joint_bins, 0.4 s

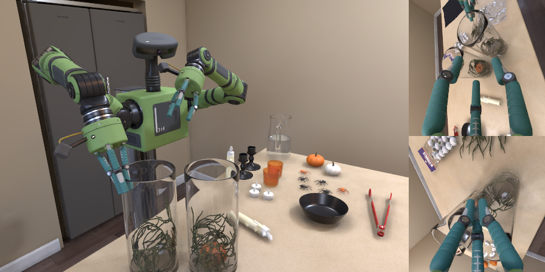R joints -6 135 -10 88 -40 51 53, 495 -500 249, 45 -3 -89, -80 -45 -39, 8. L joints 101 -5 -60 85 -102 70 6, 432 -253 362, 28 -75 -59, -96 -16 -25, 52. Torso joints 748. Camera 971 -825 531, -59 75 -30, 79 61 -2

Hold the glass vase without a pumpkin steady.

103 124 145 96 134 139 115 0 129 130 130 129 132 131 127 131 128
